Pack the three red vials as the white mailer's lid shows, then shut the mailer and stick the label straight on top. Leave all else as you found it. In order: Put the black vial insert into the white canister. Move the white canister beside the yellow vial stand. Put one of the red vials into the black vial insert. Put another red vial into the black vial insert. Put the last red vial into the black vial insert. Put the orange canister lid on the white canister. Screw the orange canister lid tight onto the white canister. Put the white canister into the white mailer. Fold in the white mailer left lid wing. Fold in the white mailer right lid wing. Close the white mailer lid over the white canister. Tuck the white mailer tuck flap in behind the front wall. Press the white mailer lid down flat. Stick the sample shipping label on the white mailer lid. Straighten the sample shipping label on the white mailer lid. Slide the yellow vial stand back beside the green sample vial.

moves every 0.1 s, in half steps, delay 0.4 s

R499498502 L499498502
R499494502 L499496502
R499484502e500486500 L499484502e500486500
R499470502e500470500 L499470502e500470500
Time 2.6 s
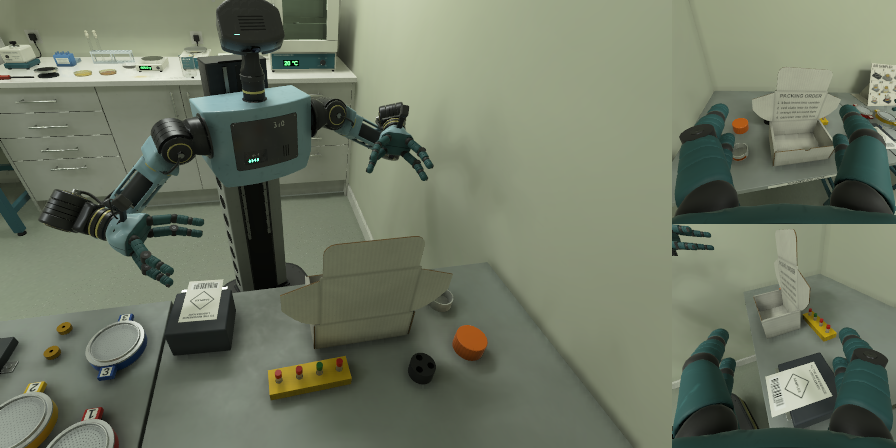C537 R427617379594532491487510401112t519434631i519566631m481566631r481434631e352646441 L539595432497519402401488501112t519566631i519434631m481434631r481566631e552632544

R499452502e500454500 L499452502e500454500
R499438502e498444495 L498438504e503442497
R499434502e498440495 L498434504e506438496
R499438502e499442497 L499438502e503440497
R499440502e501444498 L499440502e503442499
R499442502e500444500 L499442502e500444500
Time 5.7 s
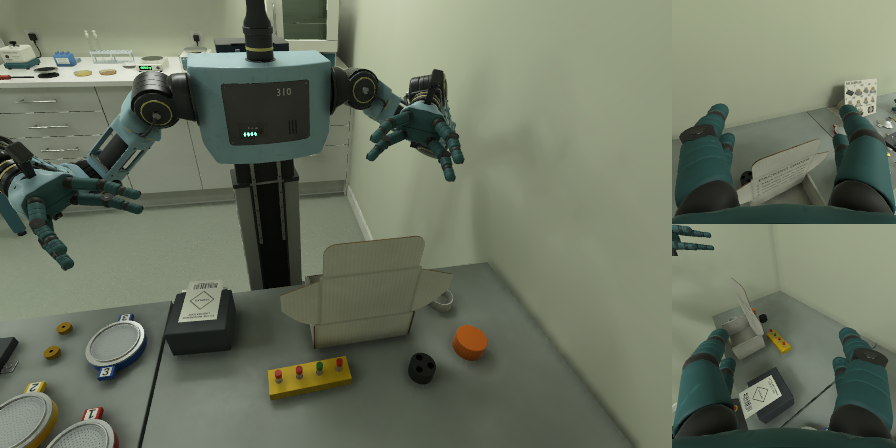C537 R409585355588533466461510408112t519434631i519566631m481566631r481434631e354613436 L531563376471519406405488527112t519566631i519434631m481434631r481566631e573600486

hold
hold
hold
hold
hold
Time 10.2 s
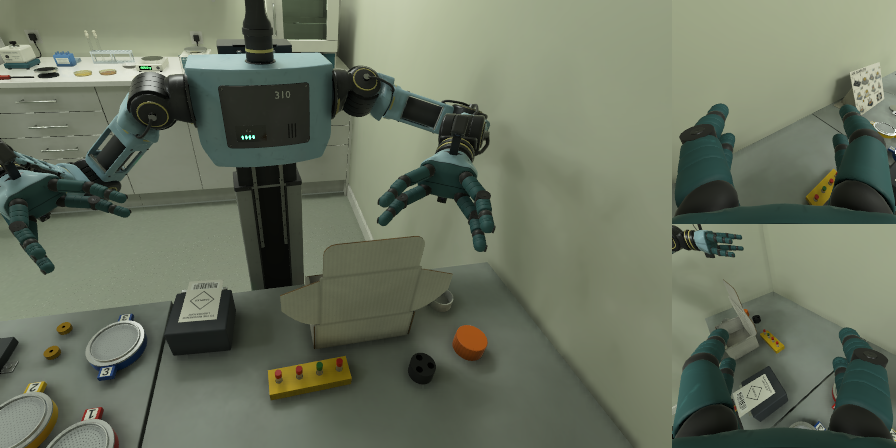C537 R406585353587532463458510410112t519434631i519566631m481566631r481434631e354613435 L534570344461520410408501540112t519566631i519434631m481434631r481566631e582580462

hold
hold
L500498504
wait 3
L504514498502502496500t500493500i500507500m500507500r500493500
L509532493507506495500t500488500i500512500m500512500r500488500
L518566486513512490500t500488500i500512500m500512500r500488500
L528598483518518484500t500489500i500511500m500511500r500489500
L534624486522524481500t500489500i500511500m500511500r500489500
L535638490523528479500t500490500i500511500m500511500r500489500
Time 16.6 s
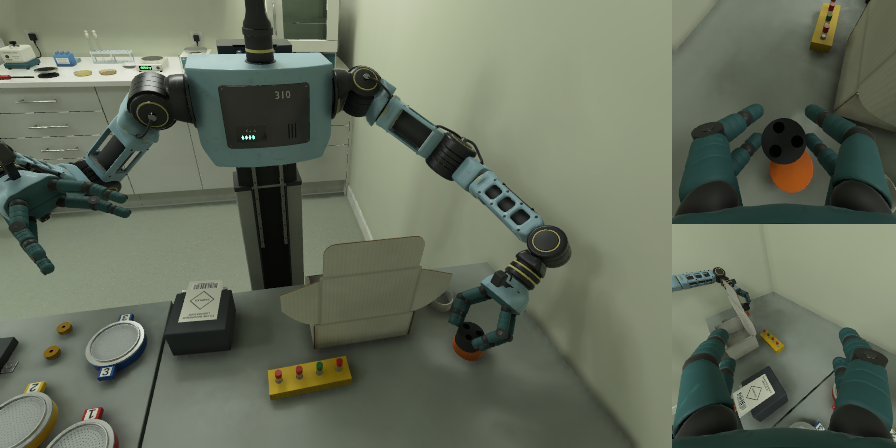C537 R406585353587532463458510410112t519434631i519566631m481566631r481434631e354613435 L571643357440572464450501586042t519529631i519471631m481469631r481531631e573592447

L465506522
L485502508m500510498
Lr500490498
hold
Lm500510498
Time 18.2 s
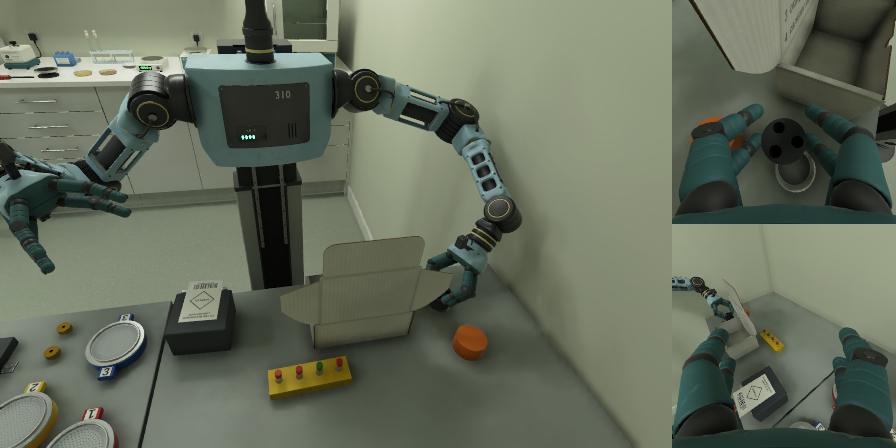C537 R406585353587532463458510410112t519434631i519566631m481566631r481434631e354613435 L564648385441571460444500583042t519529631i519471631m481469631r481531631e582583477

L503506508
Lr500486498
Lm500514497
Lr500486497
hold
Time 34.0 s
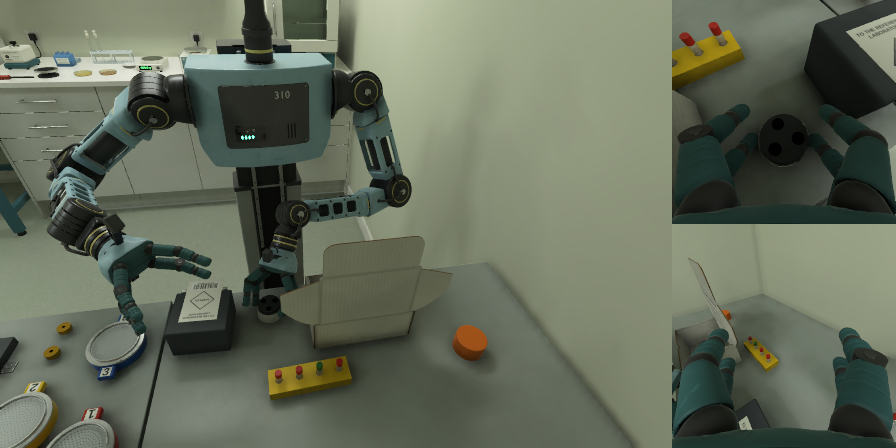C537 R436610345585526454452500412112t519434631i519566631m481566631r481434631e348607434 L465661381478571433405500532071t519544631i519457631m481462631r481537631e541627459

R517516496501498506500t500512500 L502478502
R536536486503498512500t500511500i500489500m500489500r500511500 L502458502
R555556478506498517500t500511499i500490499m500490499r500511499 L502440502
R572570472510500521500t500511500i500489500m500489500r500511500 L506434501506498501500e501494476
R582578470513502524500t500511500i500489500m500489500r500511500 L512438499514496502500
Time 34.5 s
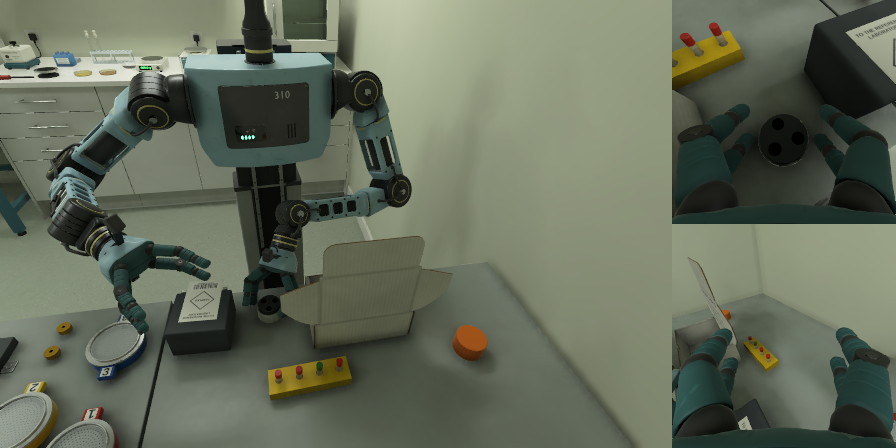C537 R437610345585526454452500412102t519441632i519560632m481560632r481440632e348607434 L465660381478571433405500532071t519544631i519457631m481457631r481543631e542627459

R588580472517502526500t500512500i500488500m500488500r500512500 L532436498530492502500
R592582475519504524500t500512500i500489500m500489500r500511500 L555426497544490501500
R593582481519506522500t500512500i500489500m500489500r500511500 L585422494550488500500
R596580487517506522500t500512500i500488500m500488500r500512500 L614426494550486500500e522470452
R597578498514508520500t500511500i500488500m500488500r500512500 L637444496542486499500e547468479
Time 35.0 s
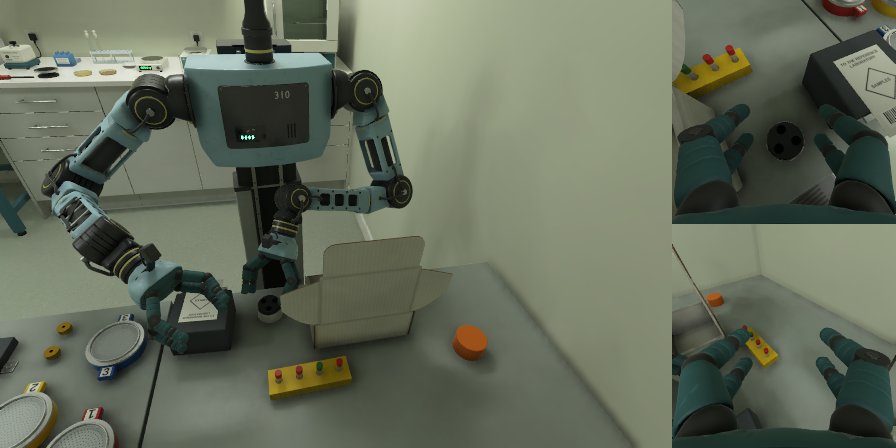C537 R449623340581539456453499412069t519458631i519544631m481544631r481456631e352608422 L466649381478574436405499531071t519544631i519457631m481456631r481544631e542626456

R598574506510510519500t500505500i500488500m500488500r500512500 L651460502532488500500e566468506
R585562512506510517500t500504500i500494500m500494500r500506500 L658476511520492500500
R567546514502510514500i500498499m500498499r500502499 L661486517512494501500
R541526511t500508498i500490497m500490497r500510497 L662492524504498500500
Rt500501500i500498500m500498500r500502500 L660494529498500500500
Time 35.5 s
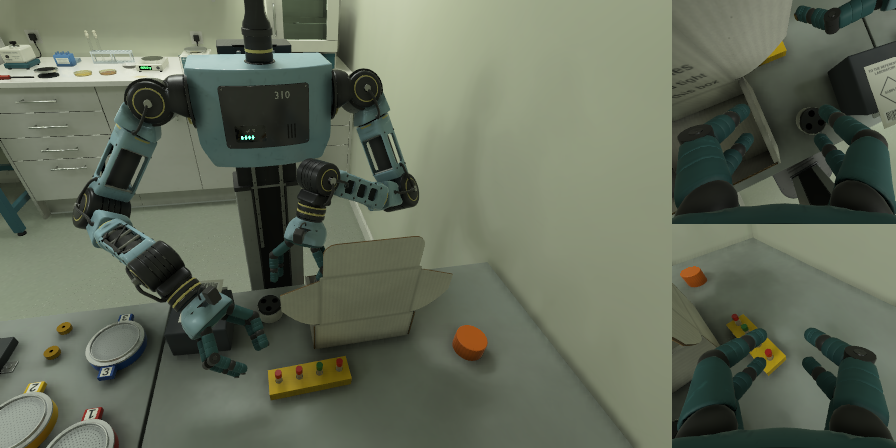C537 R467640336572555459449503414035t519476631i519527632m481528631r481473631e370618411 L486635379482590460403490520071t519544631i519457631m481456631r481544631e544622447

L659496531492502499500
L659498531486504500500
L660500527480504500500
R500500502 L660502523476506499500
L660506513470504496500
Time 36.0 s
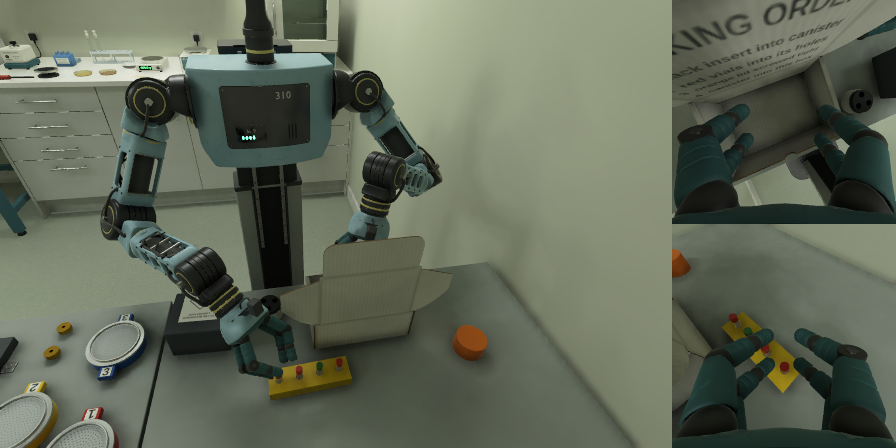C537 R478648338566561457445500417021t519481631i519519630m481519630r481481630e383624410 L518633383482592465402487517071t519544631i519456631m481456631r481544631e561615460

L659510503466504494500
L654516488463500491500
L648520478461498491500
L622522474465496492500
L591518477473496493500
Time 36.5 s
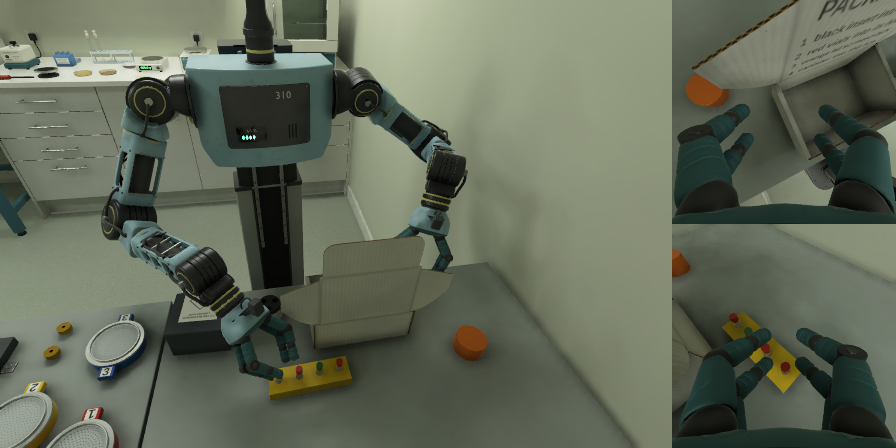C537 R478648338566562457445500417025t519479631i519521631m481521631r481479631e384624410 L551633387479585453403489523071t519544631i519456631m481456631r481544631e571604486

L554512484483496494500
hold
L506502497
hold
L498500502498500500500
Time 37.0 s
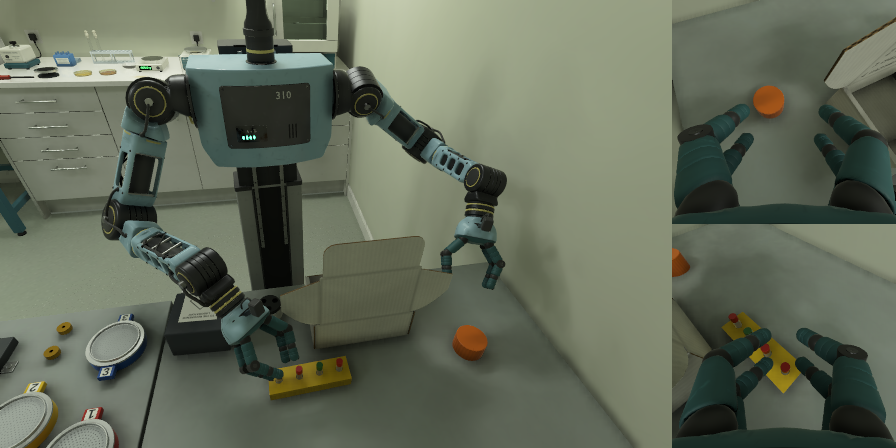C537 R479648338566562457445500417025t519479631i519521631m481521631r481479631e384624410 L577636383482573434403498524071t519544631i519456631m481456631r481544631e566607493

hold
hold
hold
hold
hold
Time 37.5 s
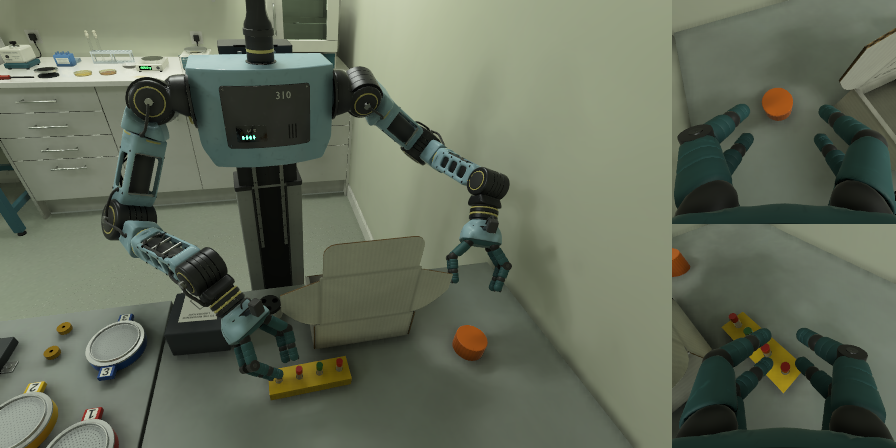C537 R478648338566562456445500417025t519479631i519521631m481521631r481479631e384624410 L579637382483571431403500524071t519544631i519456631m481456631r481544631e566608492

R494500499 L494498499
hold
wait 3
R498506502
R498512502
R500522502
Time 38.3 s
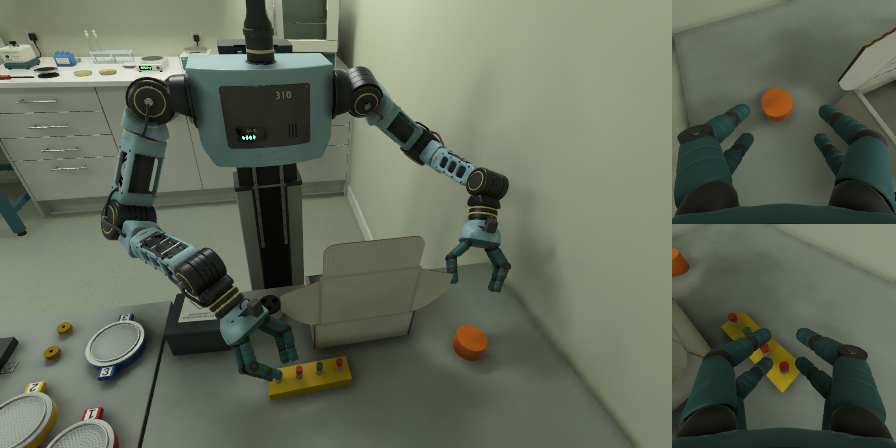C537 R478648337566562457445500417025t519479631i519521631m481521631r481479631e383624410 L578637382483571431403500524071t519544631i519456631m481456631r481544631e565608492

R500528502
R500526500
R498520502
R498510502
hold
hold
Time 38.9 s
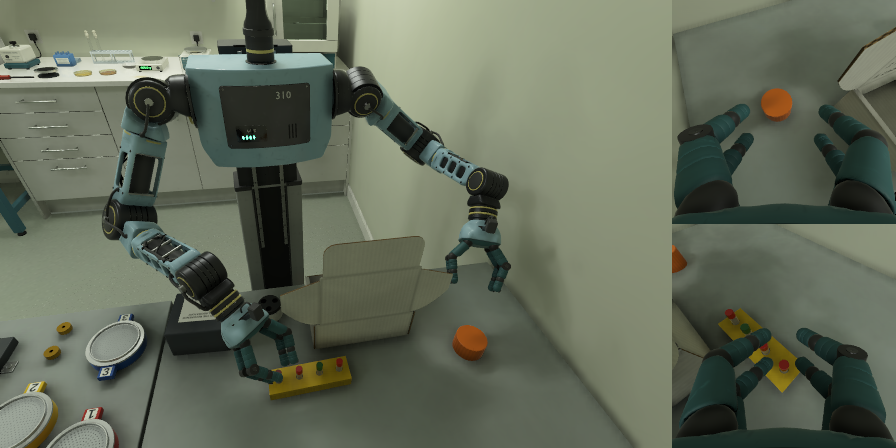C537 R478651337566562456445500417025t519479631i519521631m481521631r481479631e384624411 L578637382483571431403500524071t519544631i519456631m481456631r481544631e565608492

Rt500505500i500495500m500495500r500505500
hold
Rt500505500i500494500m500495500r500505500
Rt500505500i500494500m500495500r500505500
Rt500501499i500498499m500498499r500502499
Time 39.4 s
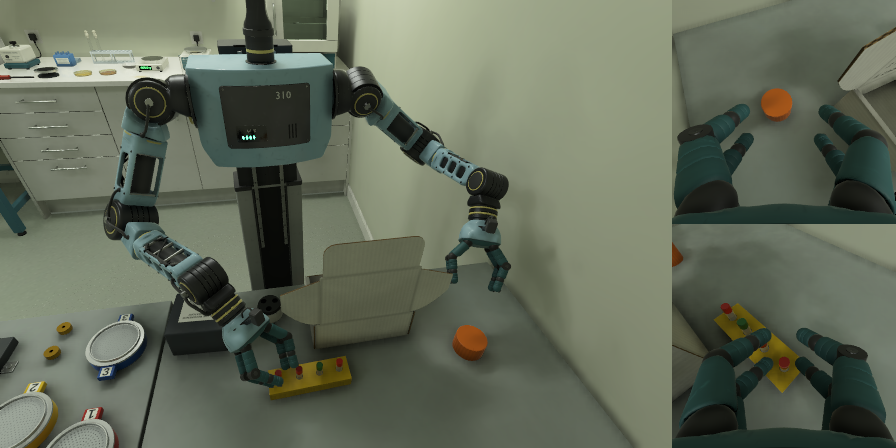C537 R478654337566562456445500417025t519479631i519521631m481521631r481479631e384625411 L578637382483571431403500524071t519544631i519456631m481456631r481544631e565608492

Rt500505498i500493497m500492497r500507497
Rt500502500i500498500m500497500r500503500
Rt500504499i500493498m500494498r500506498
Rt500507497i500489495m500487495r500513495
Rt500510495i500484492m500482491r500519491
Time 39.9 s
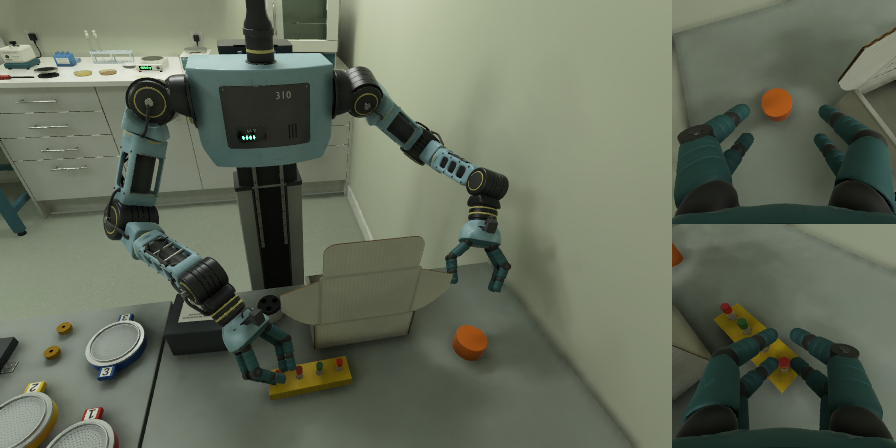C537 R478654337566562456445500417011t519486631i519514631m481514631r481486631e384625411 L578637382483571431403500524071t519544631i519456631m481456631r481544631e565608492

hold
Rt500504499i500494497m500486494r500514494
Rt500497502i500504502m500497499r500504499
Rt500496502i500505502m500498499r500503499
Rm500497499r500503499
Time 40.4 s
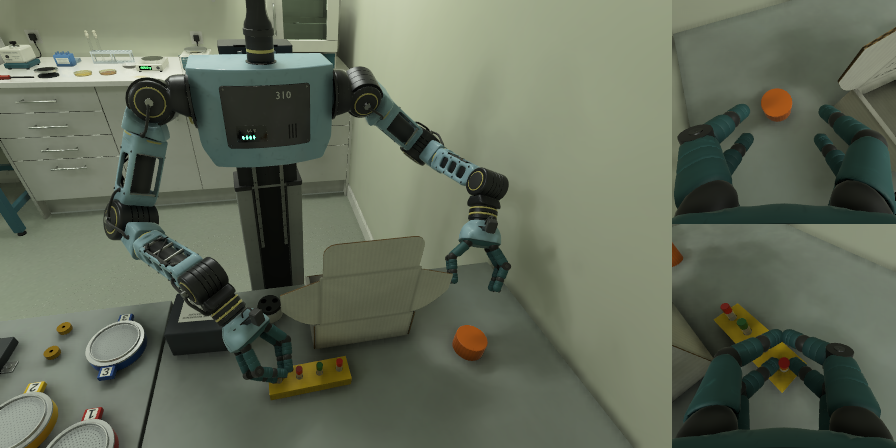C537 R478654337566562456445500417000t519493628i519505627m481512630r481488630e384625411 L578637382483571431403500524071t519544631i519456631m481456631r481544631e565608492

Rt500500499i500499500m500494498r500506498
Rt500506497i500491496m500486494r500513494
R498494500t500510495i500486493m500482491r500518491
R498486500t500508497m500482492
R498472500t500501500i500498499m500491496r500509496
R498458502t500496502i500505502m500497499r500502499
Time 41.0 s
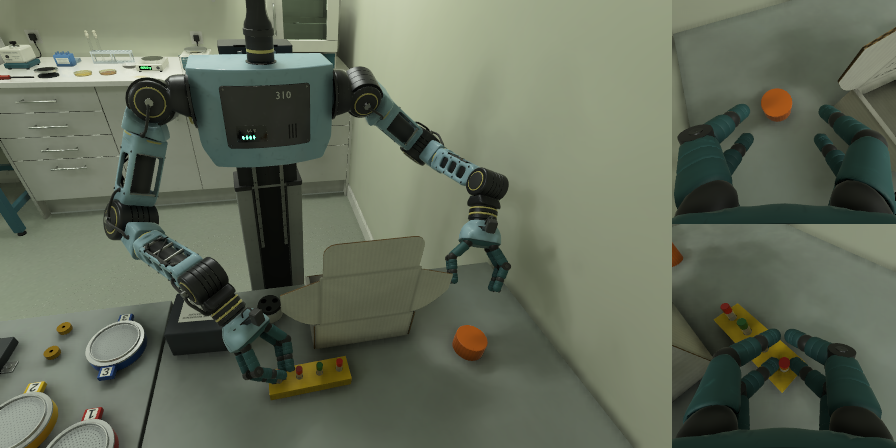C537 R478654337566562456445500417003t519489630i519508629m481513631r481488631e384625411 L578637382483571431403500524071t519544631i519456631m481456631r481544631e565608492

R493456505502496500500
R482466514504490500500m500497499r500503499
R466474530506480501500t500503498i500496498m500490496r500510496
R447476552506466501500t500509496i500487494m500483493r500517493
R436474579506454501500t500509496i500486494m500482492r500518492
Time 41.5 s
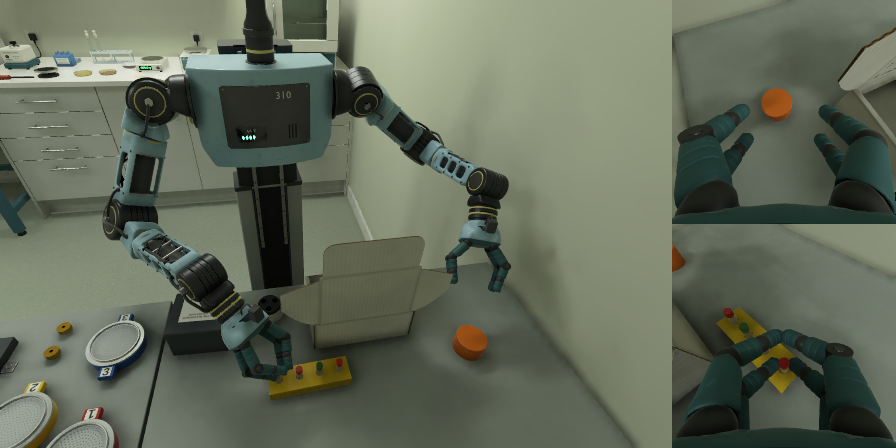C537 R478651337566562456445500417000t519491629i519505628m481512630r481488630e384624411 L578637381483571431403500524071t519544631i519456631m481456631r481544631e565608492

R435474603502446498500i500490495m500483492
R445478620500442498500t500500501i500499499m500492496r500509496
R460484632497438496500t500496502i500506502m500498499r500503499
R474494634495436495500
R486504629497436496500
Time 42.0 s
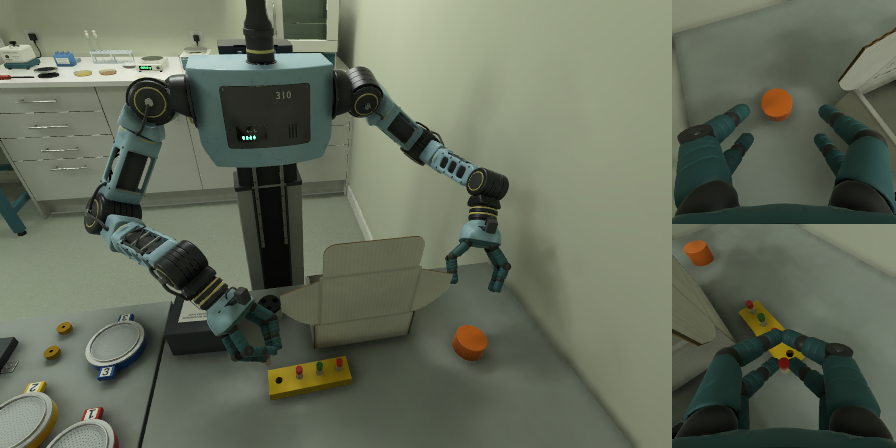C537 R471644344571563469458502409000t519493628i519504628m481511630r481488630e374620410 L578637381483571431403500524071t519544631i519456631m481456631r481544631e565608492

R493510612498444498500t500503498i500495498m500490496r500510496
R497512588500456500500t500509496i500487494m500483493r500517493
R499508558500470500500t500509496i500486493m500482492r500518492
Ri500490495
Rt500499500i500499500m500491497r500509497 L498498502
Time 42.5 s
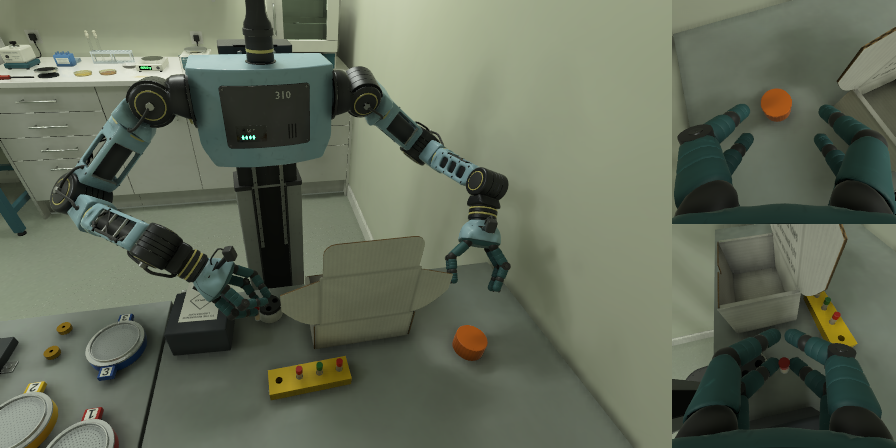C537 R464642370579562499498500400004t519489630i519509629m481513630r481487630e358612415 L578637382483571431403500524071t519544631i519456631m481456631r481544631e565608492

R498500504t500496502i500505502m500497499r500502499
Ri500505502m500497499
R498500502r500503499
Rt500503498i500496498m500490496r500510496
R500500502t500509496i500488494m500483492r500517492
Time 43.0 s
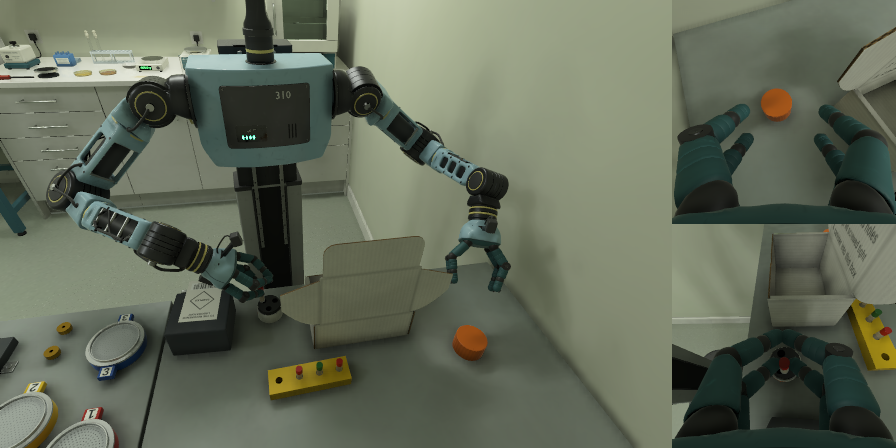C537 R464643382577562515519500402000t519492628i519504628m481512630r481488630e357611416 L578637381483571431403500524071t519544631i519456631m481456631r481544631e565608492

R505500505t500509496i500487494m500482492r500518492
R515502508i500490495m500483492r500518492
R527504511t500499500i500499500m500492497r500509497
R535506514t500495502i500505502m500498499r500503499
R533506514i500505502
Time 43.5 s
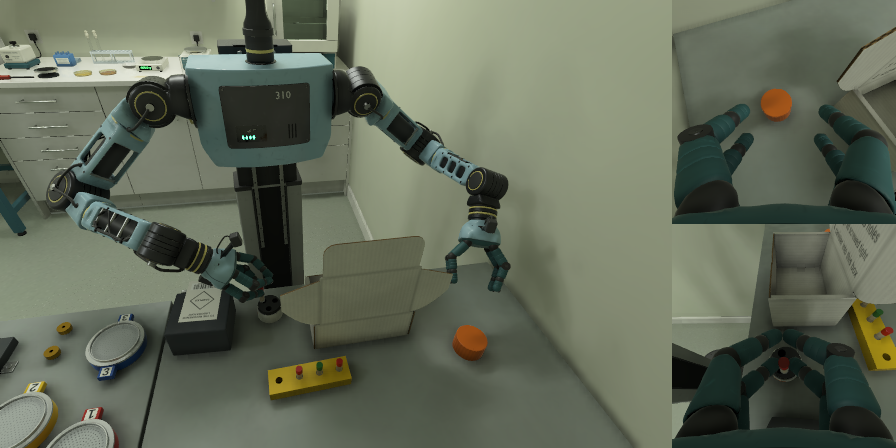C537 R463643382577562515519500402000t519492628i519505628m481512630r481488630e357611416 L578637382483571431403500524071t519544631i519456631m481456631r481544631e565608492

R523508511
Rt500504498i500496498m500490496r500510496
R503502504t500509496i500488494m500483492r500517492
Rt500510496i500487494m500482492r500518492
R500500502t500506497i500490495
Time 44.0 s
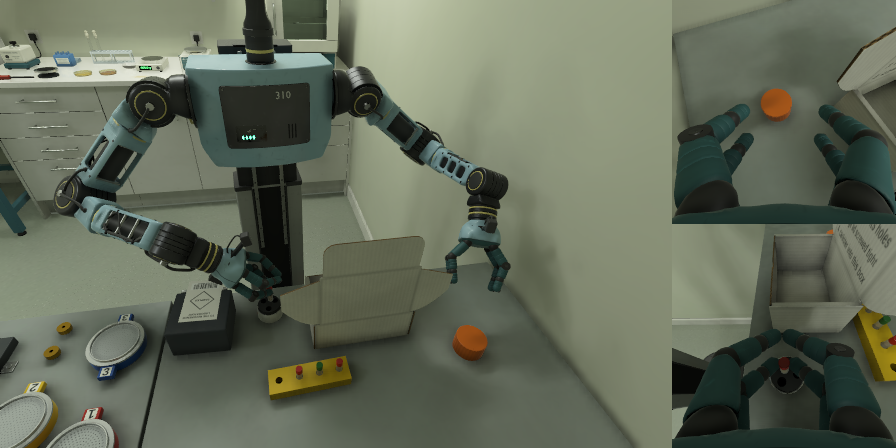C537 R469645384577562515520500402002t519489630i519507629m481513630r481487631e361614415 L578637381483571431403500524071t519544631i519456631m481456631r481544631e565608492

Rt500500501i500499500m500491497r500509497
Rt500495502i500505502m500497499r500502499
Ri500505502m500497499
R498504502t500499500i500502500m500495498r500505498
R498508502t500505498i500493497m500487495r500513495
R498512502t500510495i500487493m500482491r500519491
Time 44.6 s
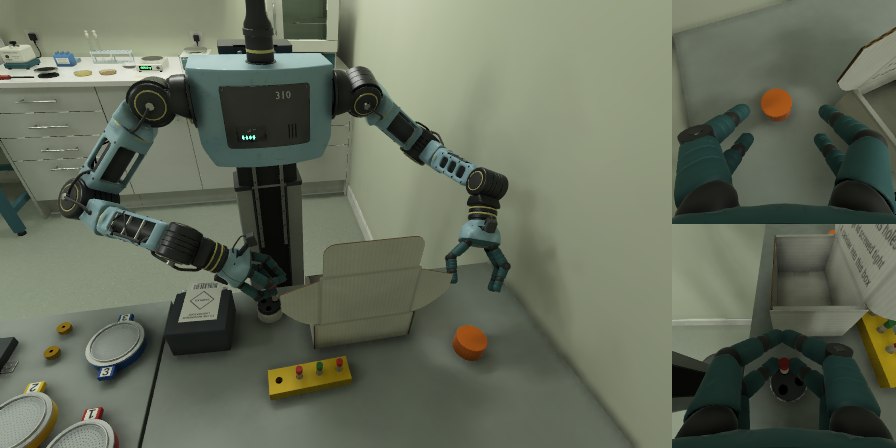C537 R470645385577562515519500402000t519492628i519505628m481512630r481488630e362615415 L578637382483571431403500524071t519544631i519456631m481456631r481544631e565608492

R498514502t500508496i500488494m500483492
R498514502t500504498i500494497m500486494r500515493
R498514502t500497501i500504501m500496498r500505498
R498514500t500496502i500506502m500498499r500503499
R498514500t500496502i500505502
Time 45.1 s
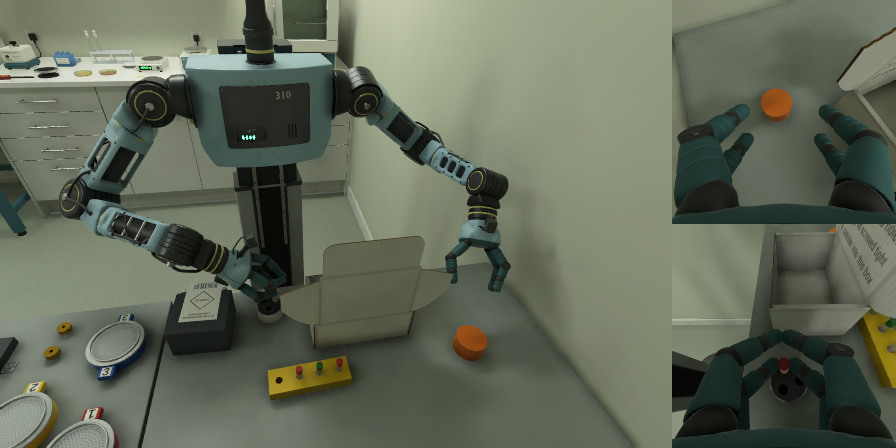C537 R470646385577562515520500402000t519492628i519504627m481512630r481488630e362615416 L578637382483571431403500524071t519544631i519456631m481456631r481544631e565608492

R498514500t500501500i500499500m500493497r500507497
R498514502t500506497i500491496m500485494r500514494
R498514502t500510496i500486494m500482492r500518492
R498514502t500507497
R498516502t500501500i500497499m500489496r500511496
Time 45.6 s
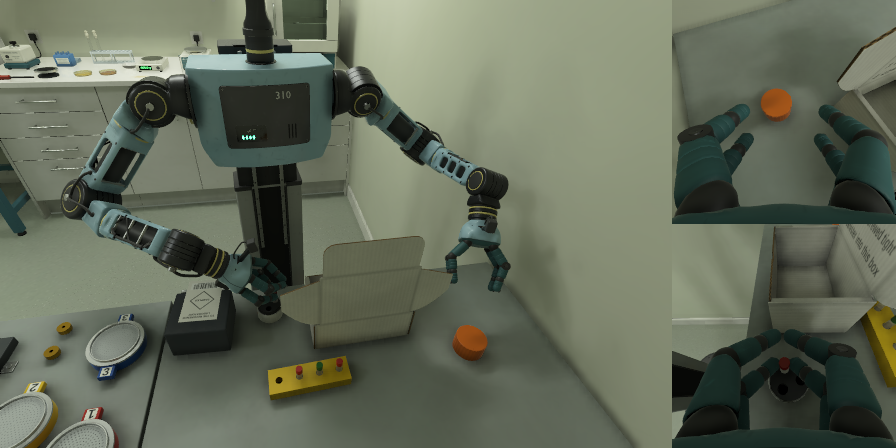C537 R470649385577561515520500402003t519489630i519508628m481513630r481488631e362616416 L578637382483571431403500524071t519544631i519456631m481456631r481544631e565608492

R498514502t500496501i500506502m500497499r500502499
Rt500496501
Rt500497501m500497499r500503499
Rt500502500i500497499m500492497r500509497
Rt500508497i500489495m500485493r500516493
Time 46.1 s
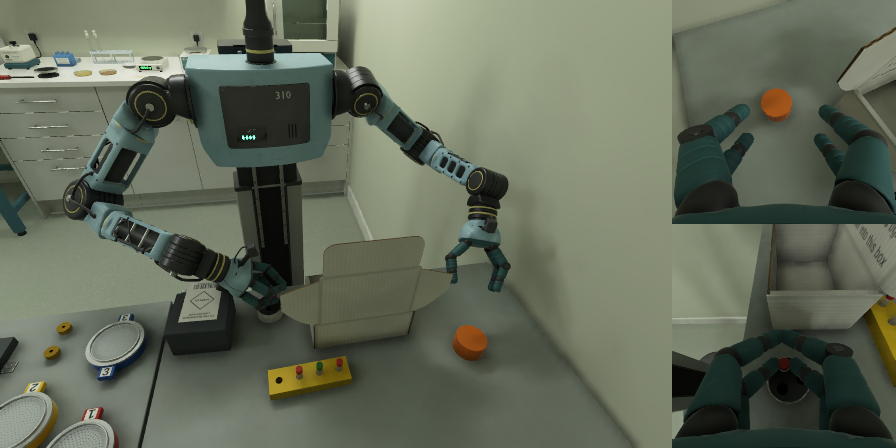C537 R470653385577562515519500402000t519492628i519504627m481512630r481488630e363616417 L578637382483571431403500524071t519544631i519456631m481456631r481544631e565608492

Rt500510496i500486494m500482492r500518492
hold
R500500502t500503498i500494497m500487494r500514493
Rt500496501i500504501m500496498r500504498
Rt500490502i500513503m500504500r500496500
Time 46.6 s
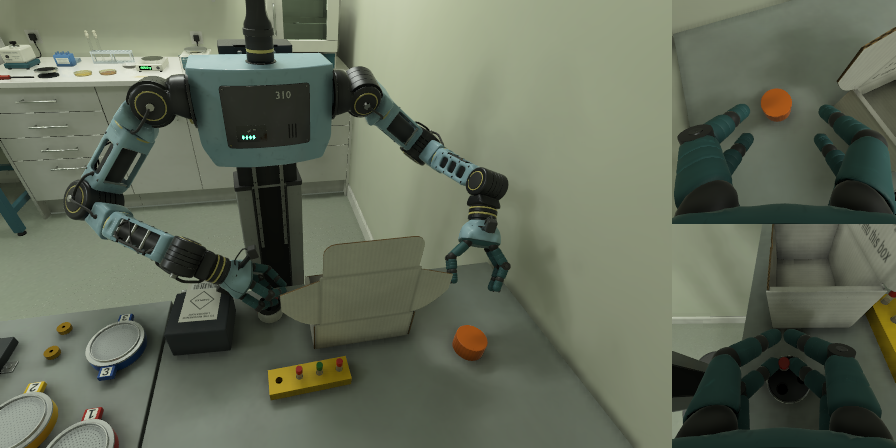C537 R470654385577562515519500402000t519491629i519506628m481512630r481488630e363616417 L578637382483571431403500524071t519544631i519456631m481456631r481544631e565608492

Rt500490503i500514504m500506501r500494501
Rt500493502i500511503m500506502r500495501
Rm500506502
R498492500m500506502r500499500
R498482500t500501500i500500501m500506501
R498466500i500499500
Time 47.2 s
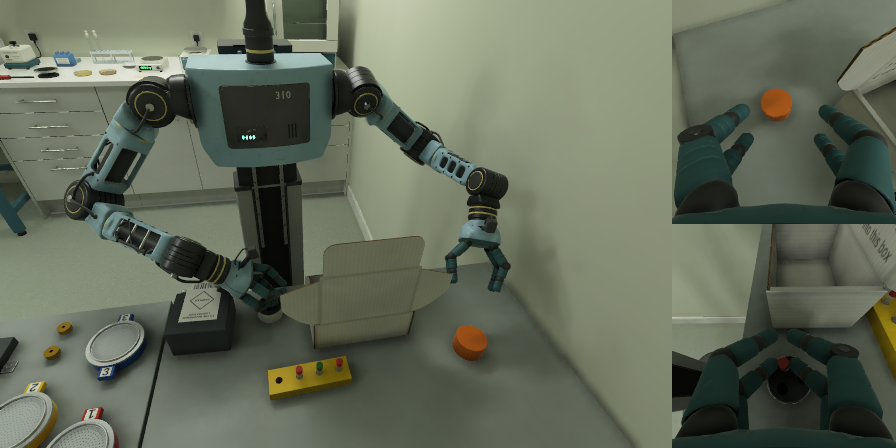C537 R470654385577562515519500402012t519485630i519513630m481513630r481485631e363617417 L578637382483571431403500524071t519544631i519456631m481456631r481544631e565608492

R498454502t500497500i500503500m500503500r500497500
R499458490502498500500m500501500
R503472472r500497500
R508486436506500499500
R510496404508504499500
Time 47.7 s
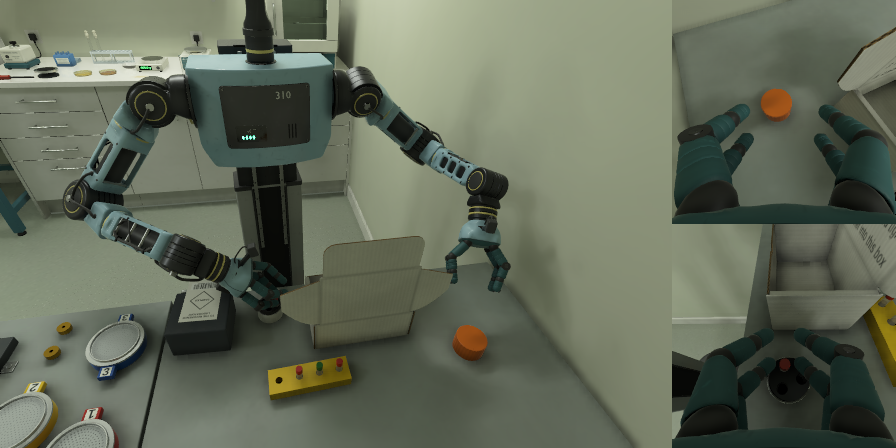C537 R470651385577562515519500402019t519483631i519518631m481520631r481482631e363616417 L578637381483571431403500524071t519544631i519456631m481456631r481544631e565608492

R511506378510510497500
R512512365508518497500
R519516361504524497500
R528516364500530498500
R549510381496530502500
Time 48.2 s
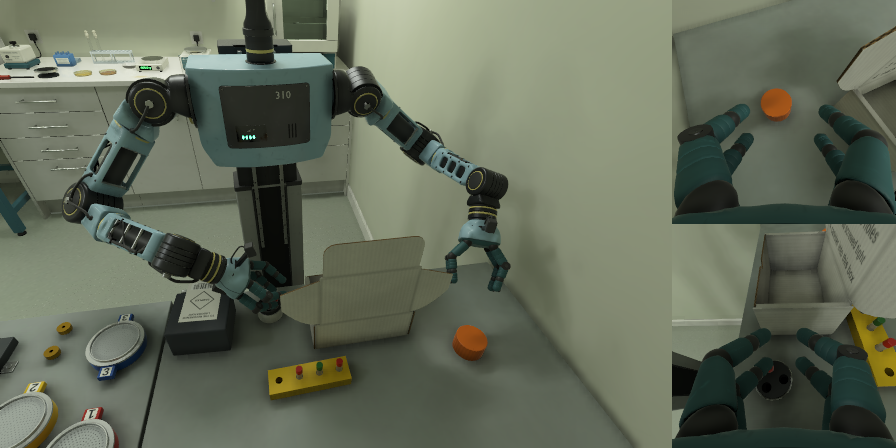C537 R471646377577561517520503402026t519479631i519521631m481521631r481479631e366616411 L578637382483571431403500524071t519544631i519456631m481456631r481544631e565608492

R568502405491528505500
R572498438489522507500
R564494467487516505500
R542494487
R520496498494506501500
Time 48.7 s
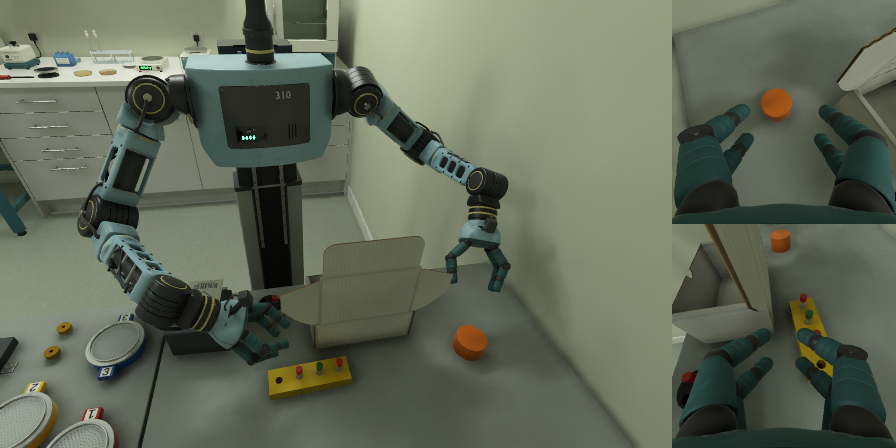C537 R476649349580559508505506400026t519479631i519521631m481521631r481479631e380617401 L578637381483571431403500524071t519544631i519456631m481456631r481544631e565608492

hold
hold
hold
R498506502
R498512502
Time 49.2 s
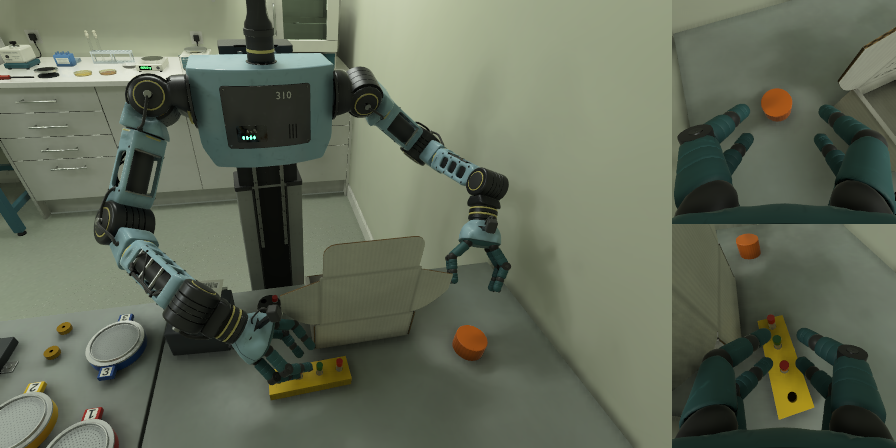C537 R488648340579562496495501400026t519479631i519521631m481521631r481479631e390617397 L578637382483571431403500524071t519544631i519456631m481456631r481544631e565608492

R498522502
R498528502
R498526502
R498520502
hold
